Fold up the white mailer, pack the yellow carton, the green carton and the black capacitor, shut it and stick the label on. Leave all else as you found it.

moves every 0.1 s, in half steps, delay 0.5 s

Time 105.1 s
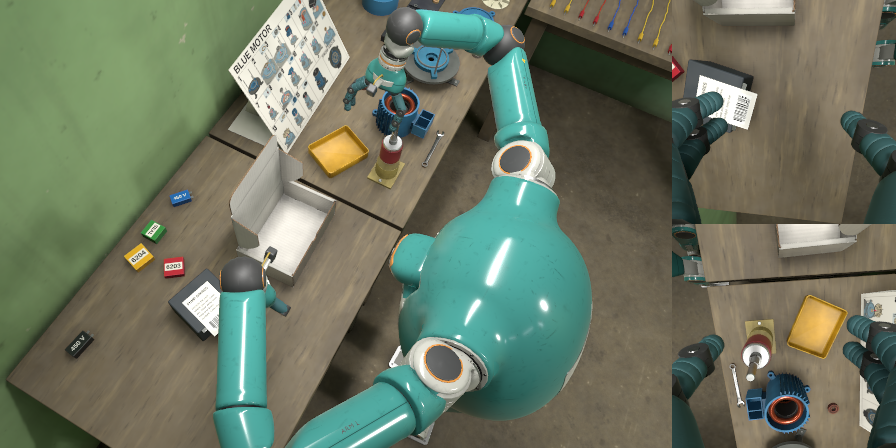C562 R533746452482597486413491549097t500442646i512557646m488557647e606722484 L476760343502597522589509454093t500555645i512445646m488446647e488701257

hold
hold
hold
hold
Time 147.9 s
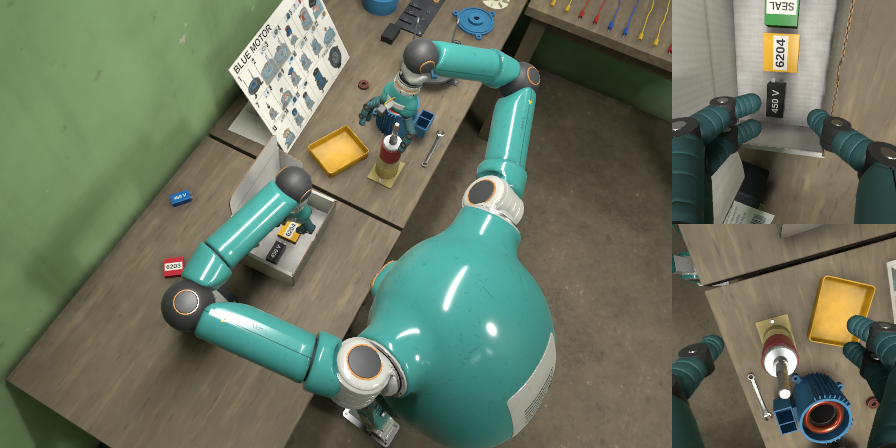C562 R543759451479597490424490565097t500442646i512557646m488557647e620735472 L488781397493599514590512459036t500527646i512474647m488474646e449731328

R497482502499500498500e503472488 L500484500498500497500e524486488
R497502502498500497500 L498504501498500497500e516510495
R498508501 L498510501499500498500
R498508501
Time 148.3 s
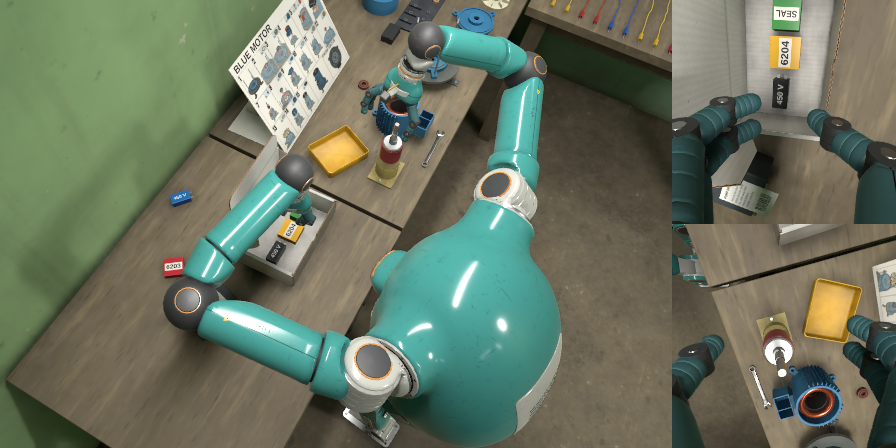C562 R543749451479597491424490565097t500442646i512557646m488557647e620726470 L488771397492599514590513459036t500527646i512474647m488474646e453723326

hold
hold
L502496499500500500500 B500500501
R500498500500500500500 B498497510
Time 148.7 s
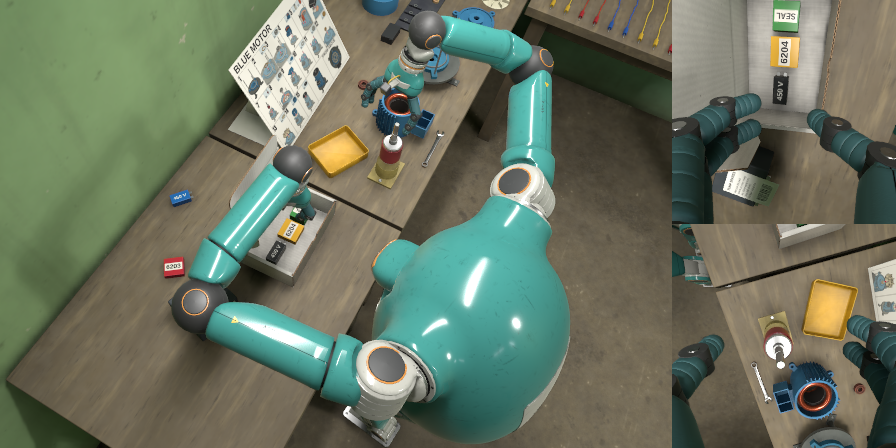C562 R543746451480597489424492565097t500442646i512557646m488557647e620723468 L488768397494599513590511459036t500527646i512474647m488474646e456723325

B494491526
B490485543
B488481551
B488482549
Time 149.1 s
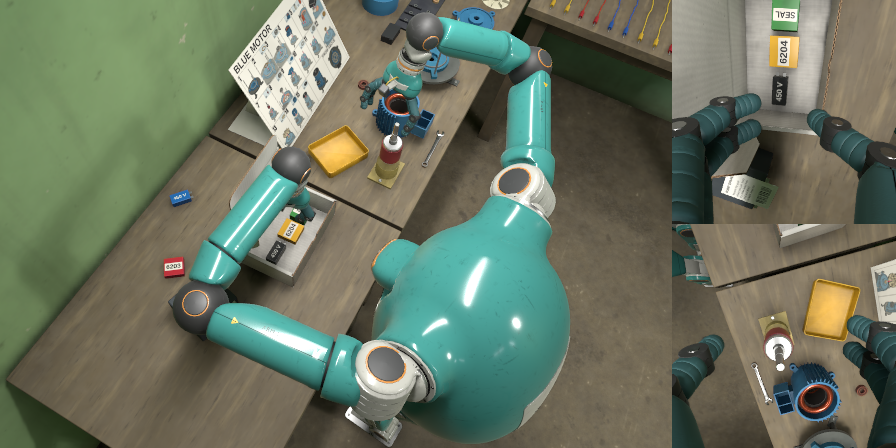C562 R543747451480597489424491565097t500442646i512557646m488557647e620723469 L488769397494599513590511459036t500527646i512474647m488474646e456723325

B491487538
B496494519
hold
hold
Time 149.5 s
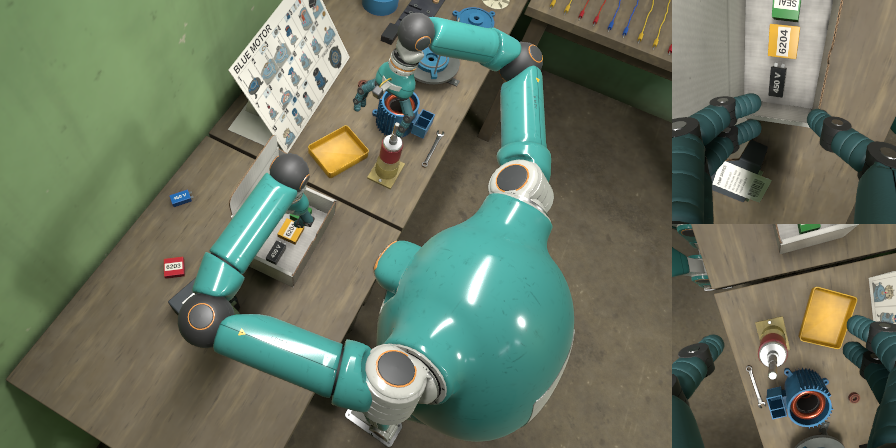C562 R537747449481597488419492557097t500442646i512557646m488557647e611723475 L487769390493599512594510467036t500527646i512474647m488474646e464723314

hold
hold
hold
hold
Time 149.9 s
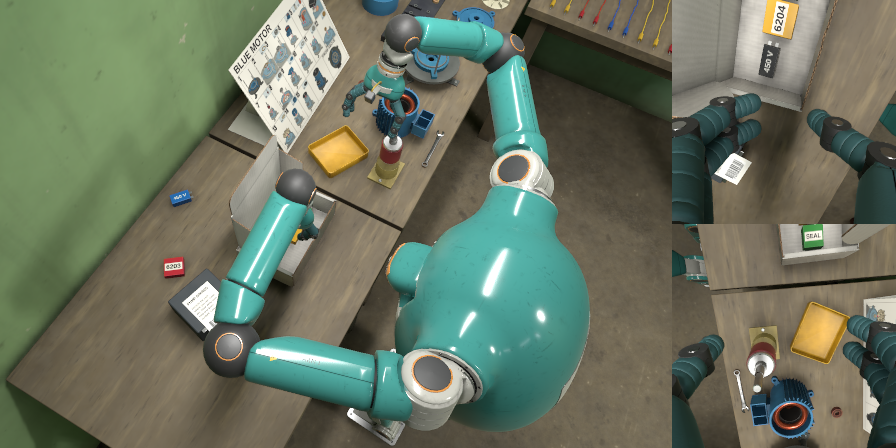C562 R533746447482597486414492550097t500442646i512557646m488557647e606723478 L489769384492599511596511476036t500527646i512474647m488474646e470723307

R466524466502498504500t500499500i500501500m500501500 L476512459509502495500t500502500i500497500m500497500
R433548434504498507500 L451524417519506490500t500504500i500496500m500496500
R418556415505496509500 L434530402526506489500t500505500i500495500m500495500
R419552416506496511500 L427530414524506489500
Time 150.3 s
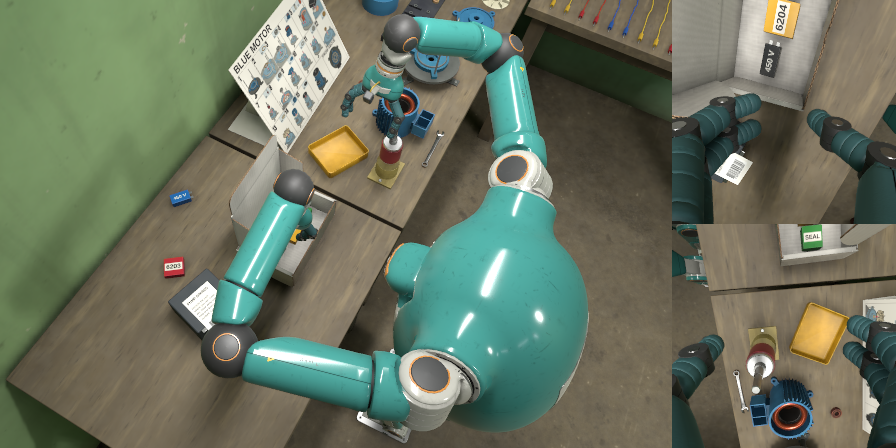C562 R532746447482597486414492550097t500442646i512557646m488557647e606723478 L488769384492599511596511475036t500527646i512474647m488474646e470723307

R421552420504496512500 L415534443524506489500t500505500i500495500m500495500
R420546423504498512500 L400536474524506489500
R416526420503498510500 L391538504524506489500
R420498423505496509500 L389538526524506489500
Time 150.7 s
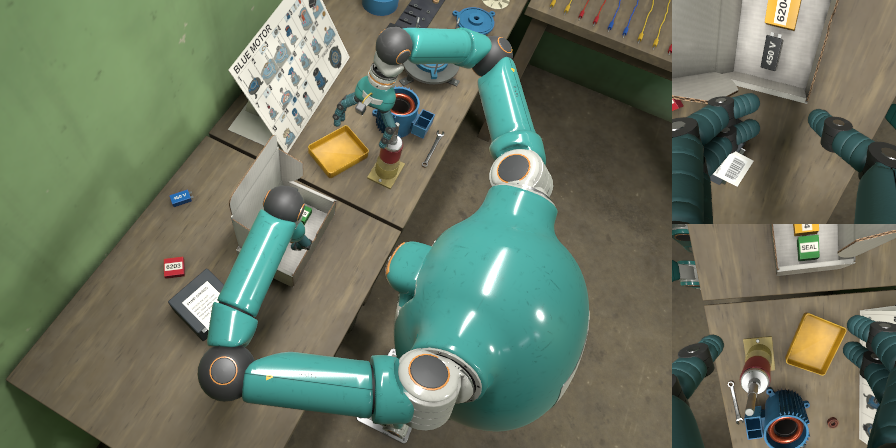C562 R523753439480597487414488549099t500442646i512557647m488557647e592729477 L482772373497598520596508474041t500530646i512471647m488471646e469729285

R441452445506496511500 L392538544524508489500
R463414474506498511500 L400538558525506491500e490538571
R465408503505498509500 L417544569523506492500
R454424520505496509500 L430548576521506493500
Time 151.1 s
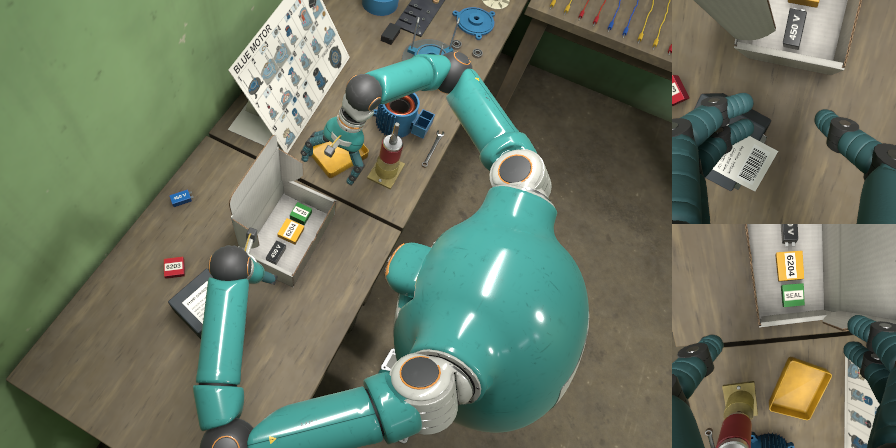C562 R505764421473596490414480546099t500441646i512557647m488557647e571736470 L463779363506592538596505471051t500535646i512467647m488467646e473736269

R434466533505496509500 L455558590523506492500
R417510540505498509500 L481564601525504491500
R420546534502498508500 L514570606525504491500
R436562521501500506500 L538566604523504492500
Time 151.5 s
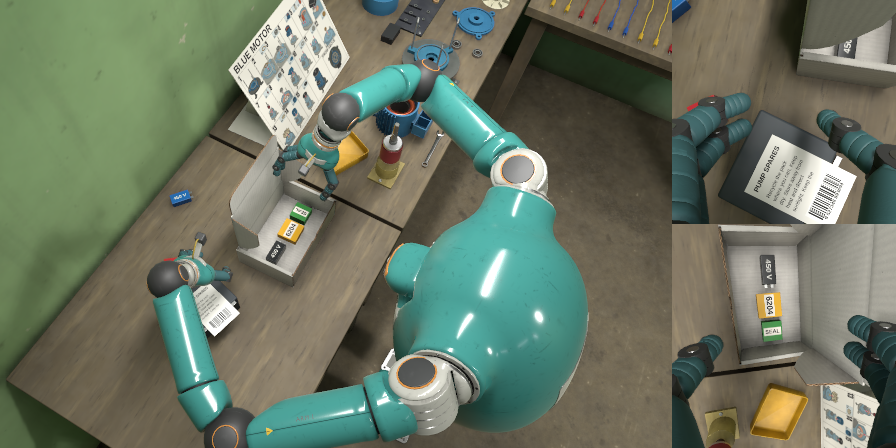C562 R493751411466594494414472543099t500441646i512557647m488557647e559728463 L440788373516583553594503467052t500535646i512466647m488466646e471745283

R450574509503500505500 L548558599522504495500
R460578501503500505500 L548550594519500497500
R489564492502500508500 L551536586511500499500
R524542481503500510500 L551518579504500500500
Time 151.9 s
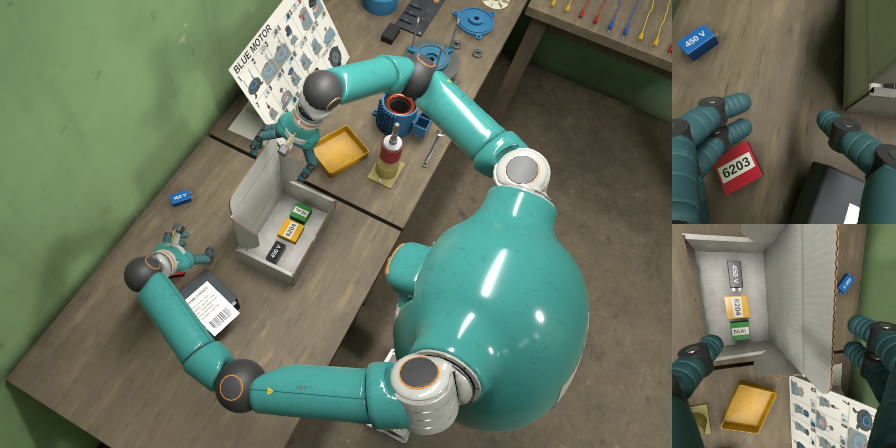C562 R478747418462592496415466540099t500441646i512558647m488557647e554727460 L432801392524571566593502464052t500535646i512466647m488466646e475754307

R554520473506500511500 L547506554
R569510468506500511500e535510527 L543504525499502498500
R574504465504500512500 L527504504
R572506466504500512500 L512500501499502498500
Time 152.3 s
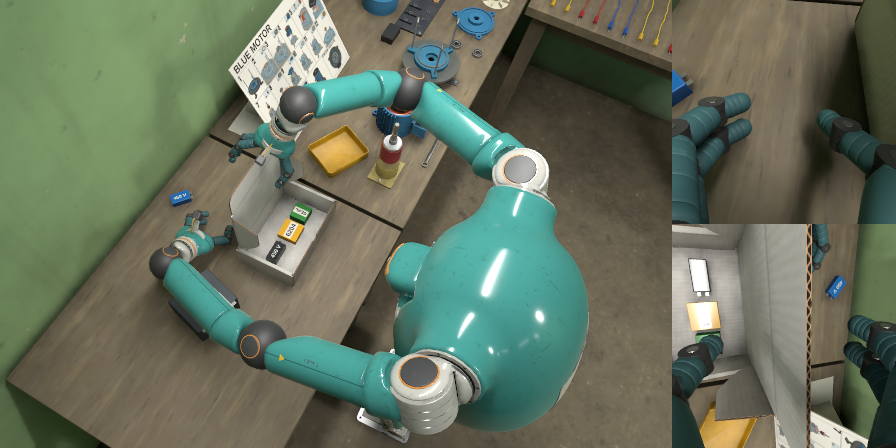C562 R468763420459591497416463540099t500441646i512558647m488557647e553736458 L442813413528560575593504463052t500535646i512466647m488466646e483760325

R544520476508500514500
R509542491509500518500
R486554499509500520500
R477552503509500520500
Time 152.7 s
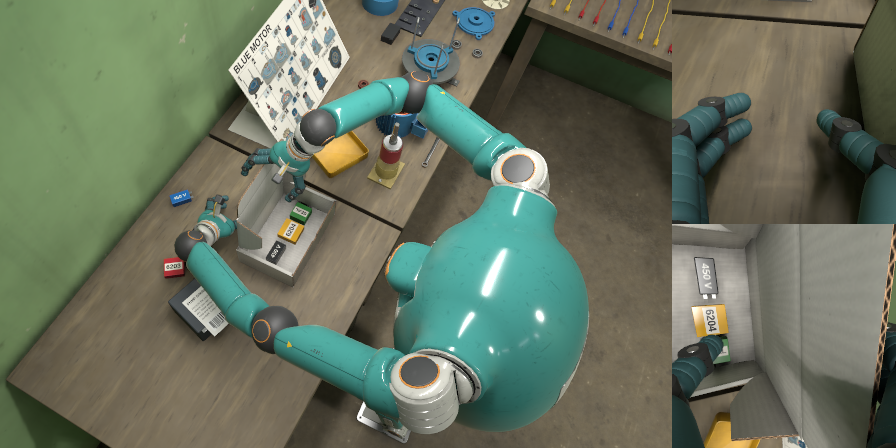C562 R479767414451587500419455538099t500441646i512558647m488558647e560739464 L452814423529559575592503462052t500535646i512466647m488466646e485764325

R472542508508500519500m500499500
R471530513508500519500m500499500
R481518510
R492516506502500504500
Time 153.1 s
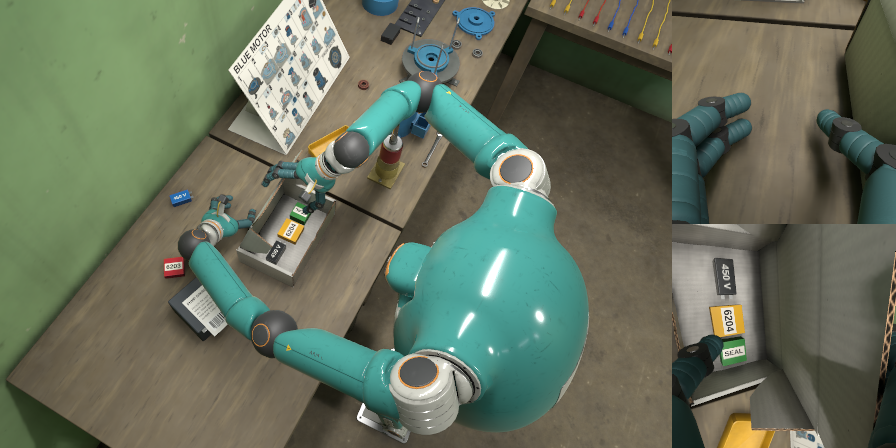C562 R486772410440580505426443535100t500441646i512558647m488559646e565745465 L453814423529559575592503461052t500535646i512466647m488466646e485763325

hold
hold
hold
R488520507499500498500
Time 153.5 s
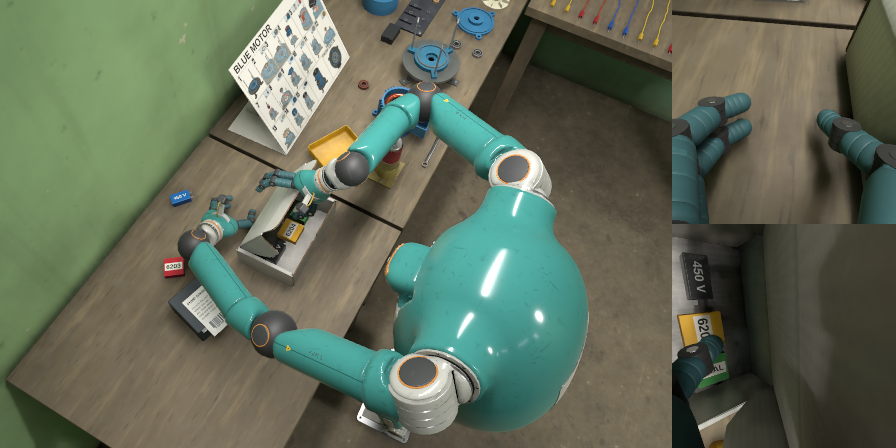C562 R481778412430571510435431531099t500441646i512558647m488557647e566751464 L453814423529559575592503461052t500535646i512466647m488466646e485763325

R481524508498500496500 Lt500502499
R480528509497500495500
R480526506497500495500 Lt500503499
R488518504 Lt500503500
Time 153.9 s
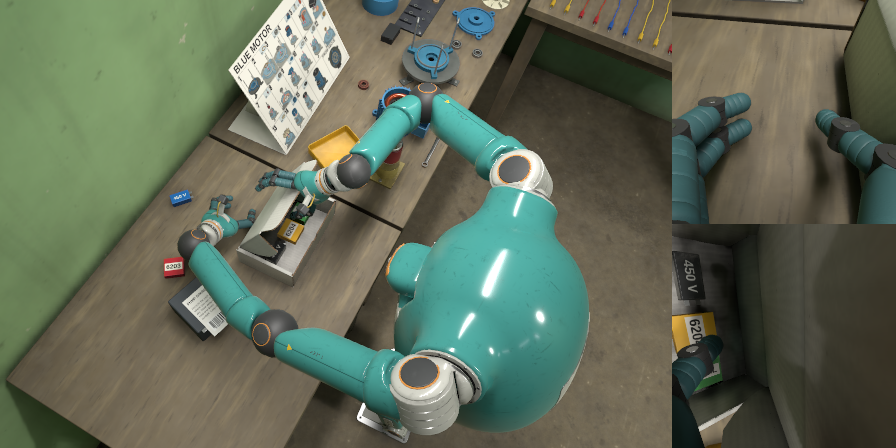C562 R481778412430570510435430530099t500441646i512558647m488557647e566751464 L453814423530559575592503461051t500534646i512466647m488466646e485763326

Rm500501500
hold
hold
R489494508490500481500
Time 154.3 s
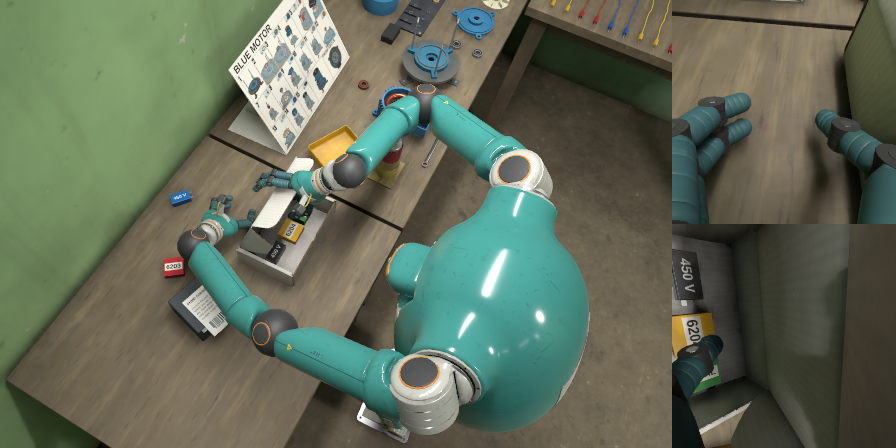C562 R478781413431572510434432531099t500441646i512558647m488557647e565752464 L453814423530559575592502461051t500535645i512466647m488466646e485763326

R481472515482500462500
R473460521478500455500
R471458522477500458500
R467462522478500459500 Lt500500501
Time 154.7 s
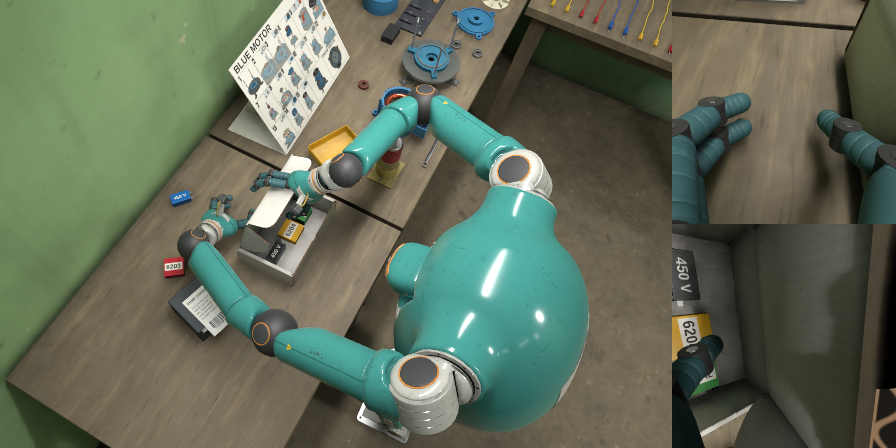C562 R478781413431572510434432531099t500441646i512558647m488558647e566752464 L453814423530559575592503461052t500535645i512466647m488466646e485763326

R467474518482500462500 Lt500499500
R483500507
R502524499501500502500e507506505
R505536502507500517500
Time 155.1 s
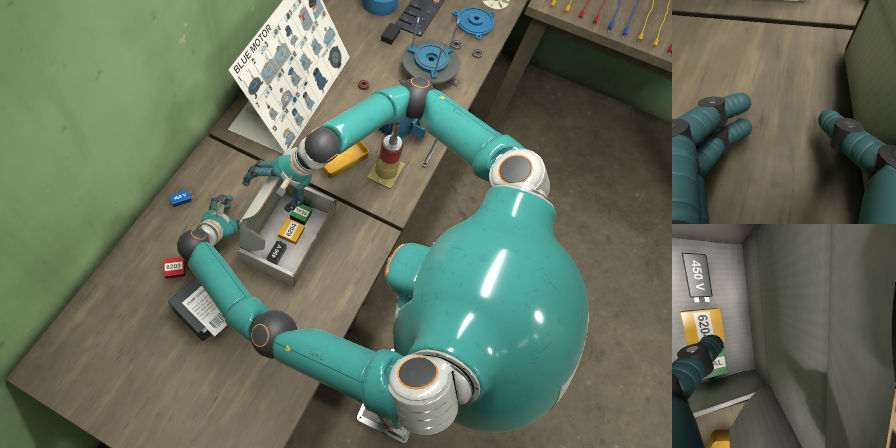C562 R474774417455589499418459539099t500441646i512558647m488558647e557742461 L453814423530559575592503461054t500537645i512466647m488466646e485764325

R499534503511500524500
R489538506512500527500
R479542511514500531500
R475542513515500533500
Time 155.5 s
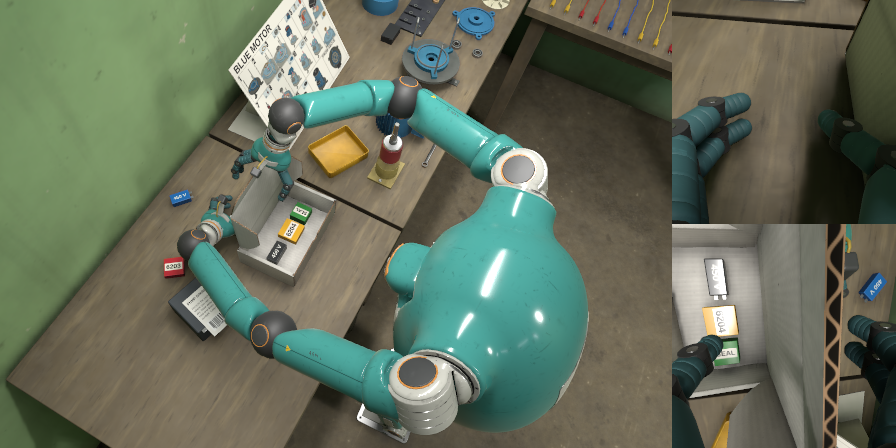C562 R470774418469595492413475542099t500441646i512558647m488558647e552738457 L453814423530559575592503461053t500536645i512466647m488466646e485763325

R474540511514500531500m500499500
R480532509513500532500
R487524505512500530500
R493522504510502522500
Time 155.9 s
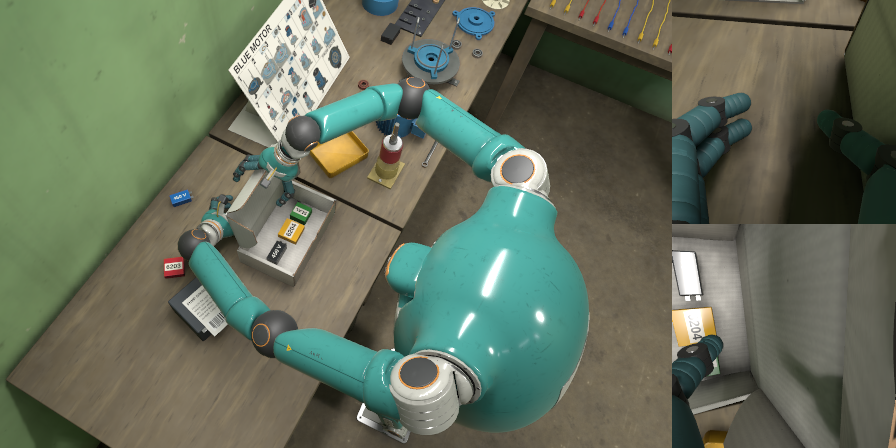C562 R468779420450587501420454538099t500441646i512558646m488558647e557743460 L453814423530559575592503461053t500536645i512466647m488466646e485763325

R496520502506502515500 Lt500500501
hold
R500518500499500503500
hold
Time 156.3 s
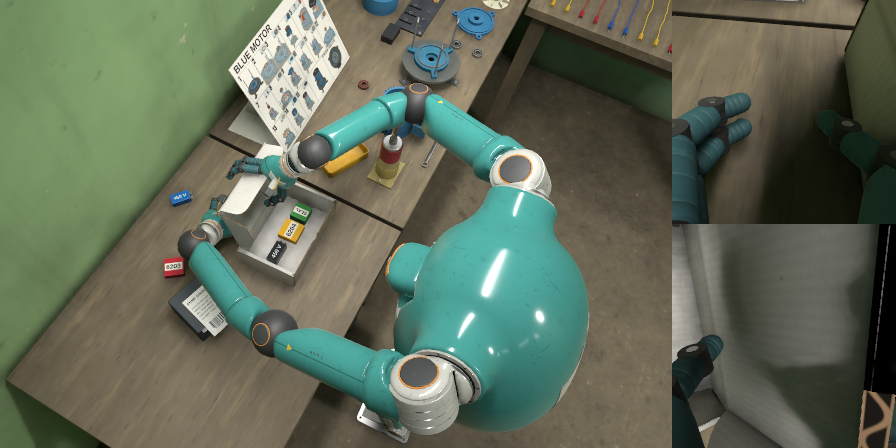C562 R463782422431572510433432531099t500441646i512558646m488557647e561750462 L453814423530559575592503461052t500536645i512466647m488466646e485763326

R502518499
R504514498496502497500 Lt500500499
R511500494488500482500m500501500
R518484491481500465500
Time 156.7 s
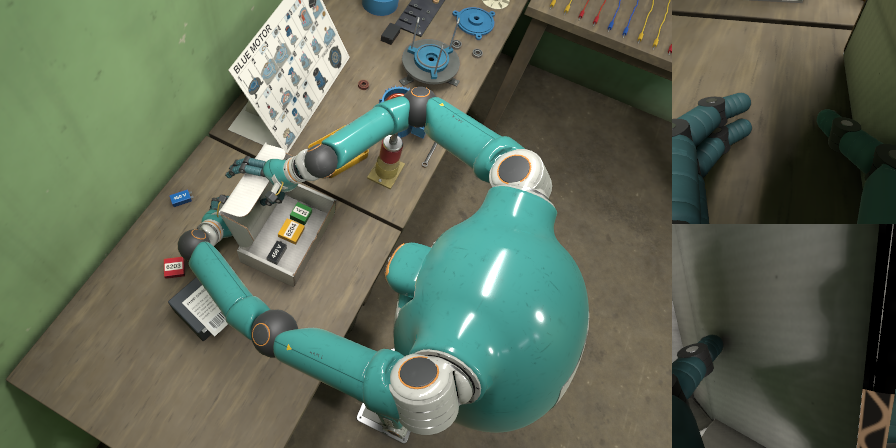C562 R462782423427567512438427528099t500441646i512558647m488557647e563752462 L453814423530559575592503461052t500536646i512466647m488466646e485763326

R519466490478500455500
R521450489478500455500t500501500i500499500m500499500e467438488
R529430491485500463500t500506501i500495501m500495501 L500500500
R538418491490500473500t500514501i500489501m500489501
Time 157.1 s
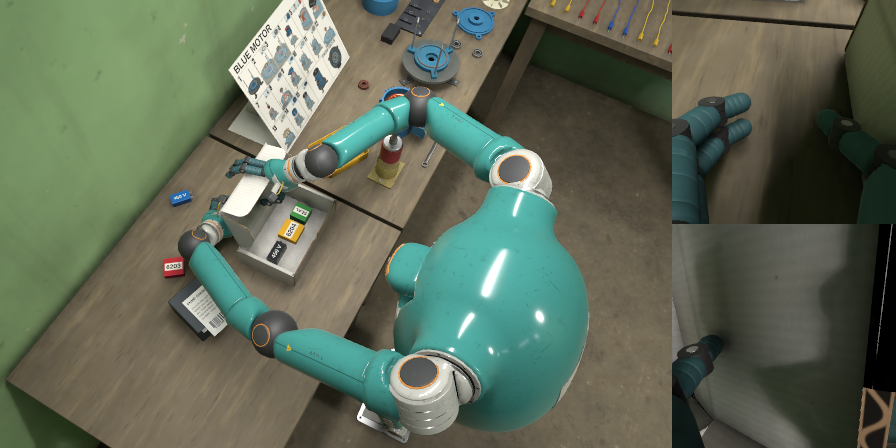C562 R463781422430571510434431530099t500441646i512558647m488557647e562750462 L453814423530559575592503461052t500535646i512466647m488466646e485764325

R550430480494502476500t500525500i500481501m500481501
R556450470496502480500t500498500i500500499m500500499
R539474475498500488500t500506499i500494500m500493500
Rt500487499i500509499m500508499
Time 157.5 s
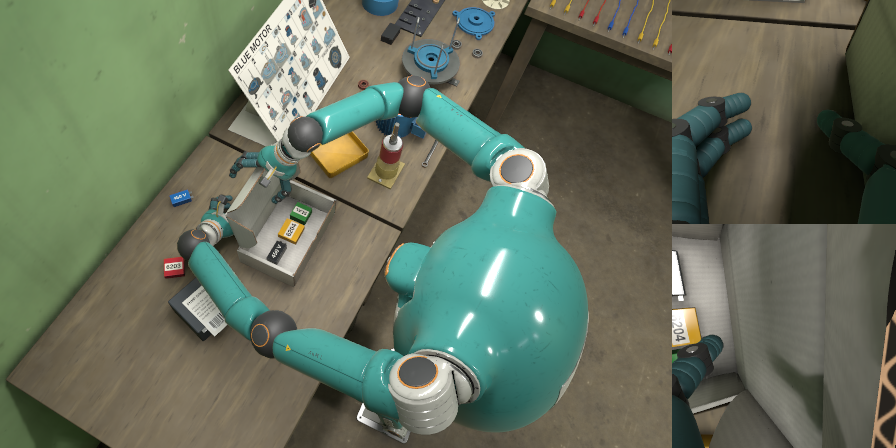C562 R469771420455589499417459538097t500443646i512557647m488557647e556738460 L453814423529559575592503461052t500536645i512466647m488466646e485763325

hold
hold
hold
Rm500502500
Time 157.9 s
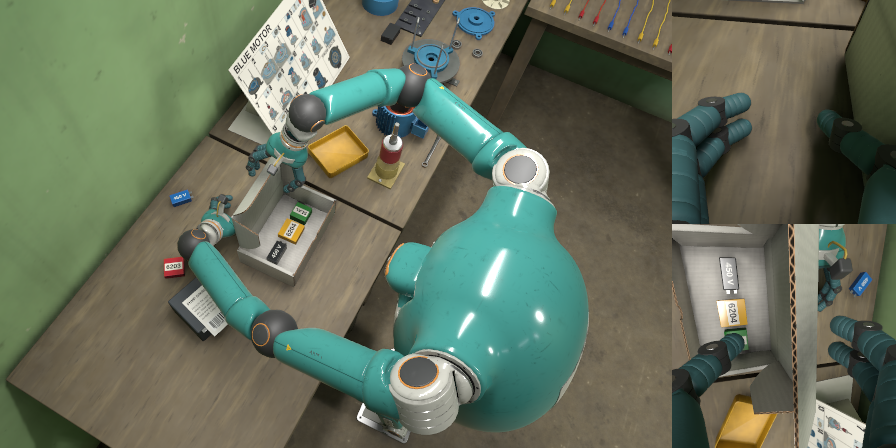C562 R479760415467594496413472540077t500453647i512547647m488547647e554731460 L453814423530559575592503461052t500536645i512466647m488466646e485763325

hold
R497502499
hold
hold
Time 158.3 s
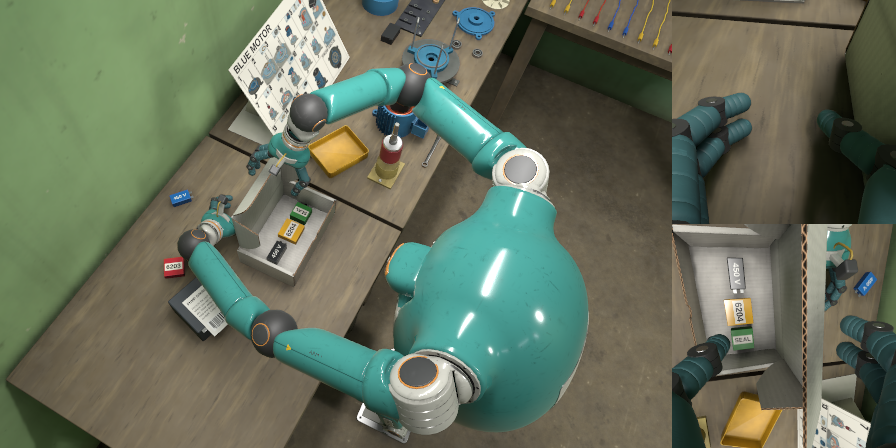C562 R479760414468595496413472540089t500446646i512553647m488552647e554730459 L453814423530559575592503461052t500536645i512466647m488466646e485763325

R500502500
hold
R512502493499500498500
R534502479 L502502499
R552504470498500496500
R560510468497500495500 L501500497
R564522468496500493500
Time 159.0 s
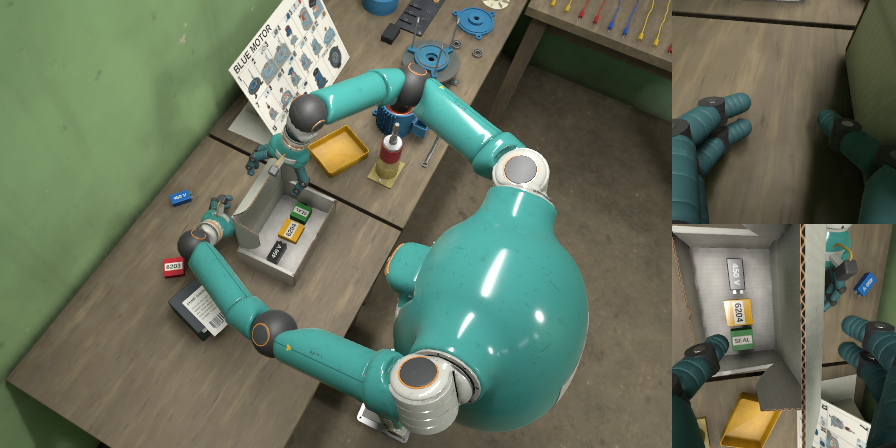C562 R479760414468595496413472540090t500446646i512553647m488553647e554731459 L453814423530559575592503461052t500536645i512466647m488466646e485763325

R572534466497500490500m500499500
R577544466495500487500m500498500e517522511
R575556467491500484500e519528510
R567568469491500484500m500496501
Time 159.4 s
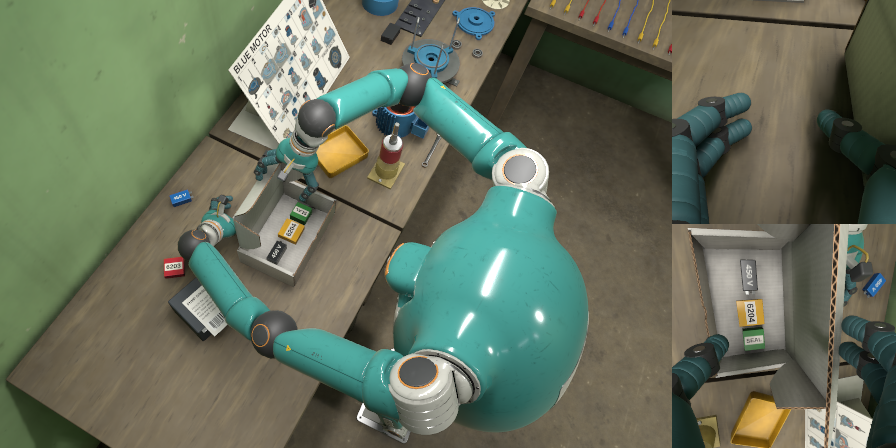C562 R487761410469595495412474540090t500446646i512553647m488554647e556732461 L453814423530559575592503461052t500535645i512466647m488466646e485763325

R557576474493500483500
R544570481493500483500
R531554486492500486500
R507512496494500489500m500501500
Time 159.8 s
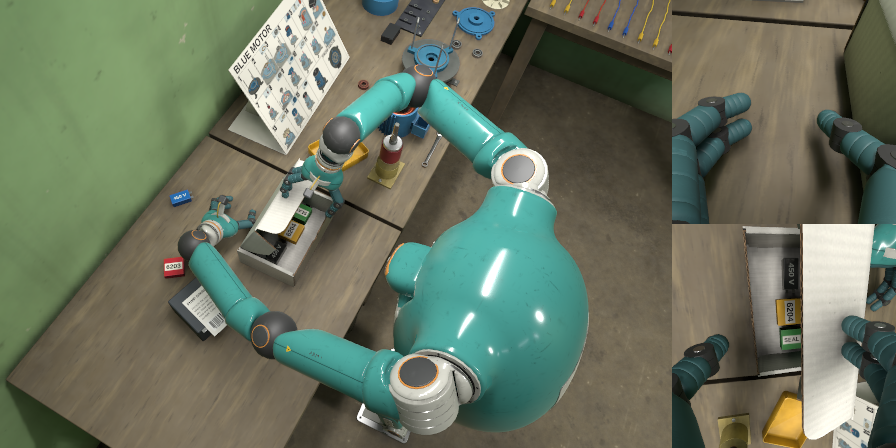C562 R503768402476597492411481541091t500446646i512553647m488555646e560737463 L453814423530559575592503461052t500535645i512466647m488466646e485764325

R480456509m500501500
R455420522
R442418527501500502500m500502500 L500502500
R432432530503500505500m500502500
